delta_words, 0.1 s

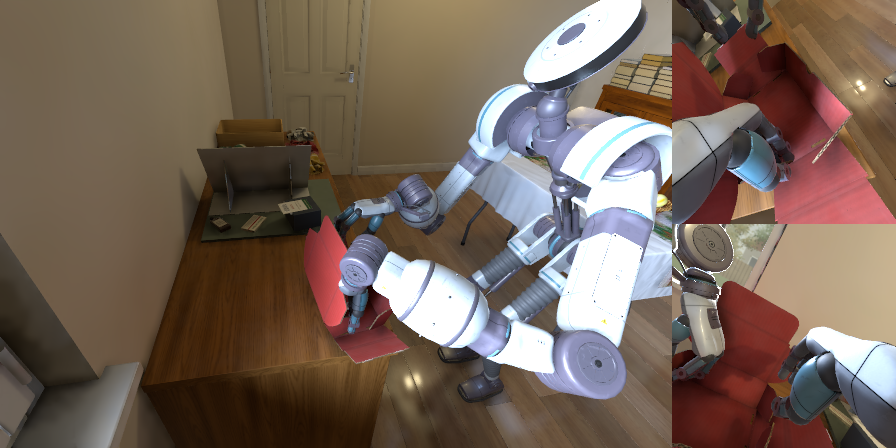R 59 577 767, -51 82 -24, -80 -56 -21, 32, tips 22 32 153, 30 83 154, 6 84 154. L 65 684 544, 4 94 -35, 33 -34 -88, 0, tips 19 -48 152, 33 -66 155, 6 -70 153. Base. Camera 726, 2 56 83, 100 -4 0

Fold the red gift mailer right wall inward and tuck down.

R left 17 down 14 near 49 tipaway 2 cw 2 tipleft 9 close 7t500507499i500495499m500498500 L right 2 down 10 near 1 tipnear 3 cw 1 tipright 3 close 1t506473489i496519491m500507497 B500500500
